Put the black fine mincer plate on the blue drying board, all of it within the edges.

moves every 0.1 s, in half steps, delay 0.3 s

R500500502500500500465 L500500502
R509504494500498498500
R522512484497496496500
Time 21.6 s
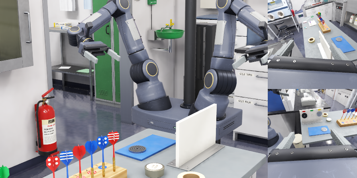C514 R475579684564534431429494430110e482531781 L599573624433526430436529572110e603527727

R541522468495494495500
R557530456495492493500 L502498500
R574540445494490491500
R579544442494490489500
R583546439494492489500
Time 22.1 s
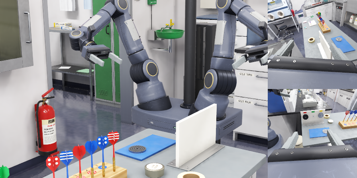C514 R479582680567531432430494428087e480531779 L599573624433526430436529571110e603527727

R585546439494492489500
R583544441494492489500
R585546441496492490500
R583546443496494490500
R585544443496494490500
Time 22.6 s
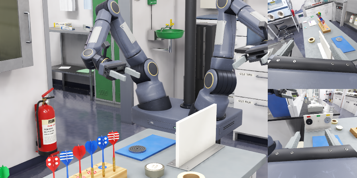C514 R501594663576520438437497422075e470536764 L600573624433526430436529571110e603527727

R587546442495496493500
R585544443495498493500
R586546444497498492500
R585546443497498492500
R588544444495500493500
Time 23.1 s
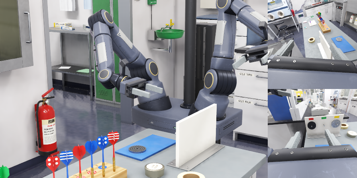C514 R521605649580512442442499419075e464546741 L600573624434526430436529571110e603527727

R586544446495500493500
R583542449497500492500
R575540452497502494500
R560532461495504497500
R542522474497504496500
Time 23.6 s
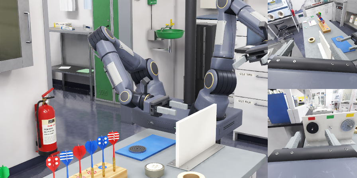C514 R546619632582504443443500418075e465562717 L600573624434526430436529571110e603527727

R524510486 L499498504
hold
R500498500
hold
hold
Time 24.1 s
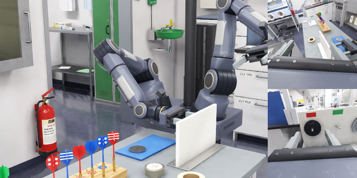C514 R558625624581500442442501419075e472574705 L600574624433526430436529572110e603527727

R498498502498500500500
R502498500
R511500494
R522500488500502500500
R528500483
R528498483e526504485
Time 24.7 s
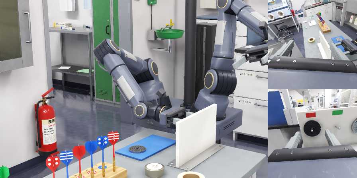C514 R558625624581500442442500419075e472574704 L600573624433526430436529572110e603527727

R520498488
R515498493
R506498497
hold
hold
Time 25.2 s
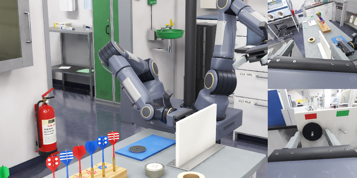C514 R565626620581500441441500419075e477576701 L600574624433526430436529572110e603527727

R498498502500500500460
R498498502500500500460
R498498502500500500460
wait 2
R500498502500500500460
R497498505500500500490
R488496512500500500490
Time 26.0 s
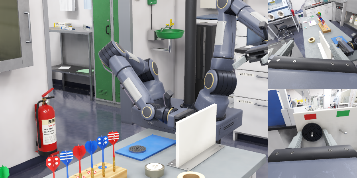C514 R565626619581500441441500419062e478576700 L600573624433526430436529572110e603527727

R475494521500500500490
R468494526
R464494527500500502500
R466496524508500513500
R465496520516500524500
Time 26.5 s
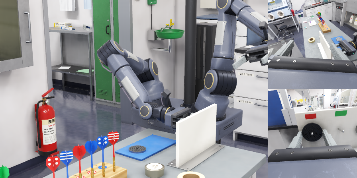C514 R563625621581501441441500419061e476575702 L600574624433526430436529572110e603527727

R466494516521498529500
R464498512524500530500
R463500510522500533500
R463502508522500533500
R460502505522500531500
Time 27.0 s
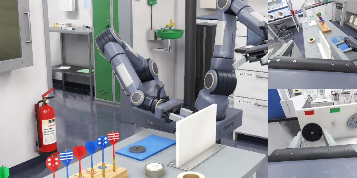C514 R553625627579521443441500419061e474564710 L600573624433526430436529572110e603527727

R462504505524500530500
R462504505524500530500
R462506505524500530500
R462508503522500531500
R462508503522500533500
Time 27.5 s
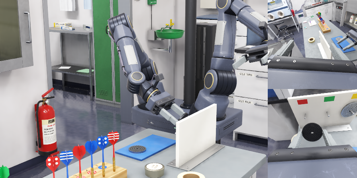C514 R544626628570550449441500419061e486548718 L600573624433526430436529571110e603527727

R462510503524500532500
R464510502524502530500
R464512502522502531500
R464514502522500533500
R466516502522500531500
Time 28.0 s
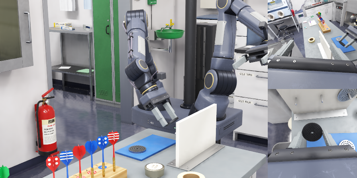C514 R533628628550579464441500419061e503543718 L600574624433526430436529571110e603527727

R467518500522500531500
R468520502524500530500
R468522502524500532500
R474526501522500531500
R480530501519500529500
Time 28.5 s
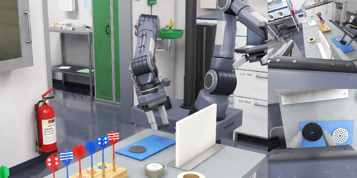C514 R524632628524595482441500420061e515548712 L600574624433526430436529571110e603527727

R486528502514500520500
R492526501510498512500
hold
R498504502500500502500
hold
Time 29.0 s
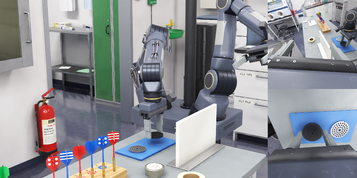C514 R518640627501600499441500420061e524559704 L600574624433526430436529572110e603527727

hold
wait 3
R499496504
hold
hold
hold
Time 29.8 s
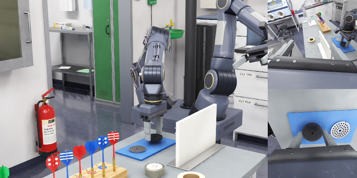C514 R518641627500600500441500419061e525561702 L600573624433526430436529572110e603527727

R500508502
R500518502
R501522504
R499516504
R499510504
R500506502500500500515
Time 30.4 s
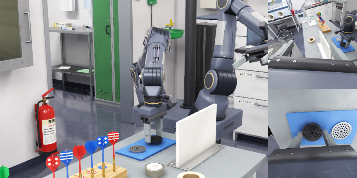C514 R518644627500600500441500419061e525561702 L600574624433526430436529572110e603527727

hold
hold
hold
hold
hold
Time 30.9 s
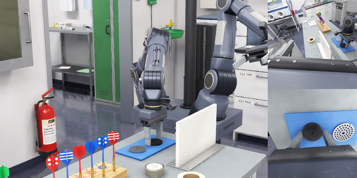C514 R518646627500600500441500419061e525562701 L600573624433526430436529572110e603527727

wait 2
R498482502
R498462502496500499500
R500444500482500499500
R500438502469500499500
R499432506463500498500
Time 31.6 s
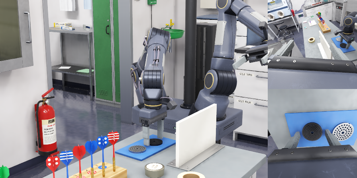C514 R518644627500600500441500419076e525562702 L600574624433526430436529572110e603527727

R498434511463500498500e506430572
R498434514461500499500
R499436518463500498500
R499446518469500499500
R499462516478502500500
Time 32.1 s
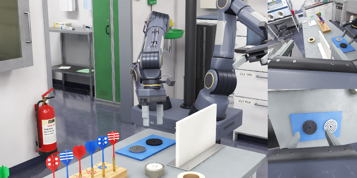C514 R518628628501596472441478422076e526546716 L600573624433526430436529572110e603527727

R500480510488500500500
R499492504496500499500
hold
hold
hold
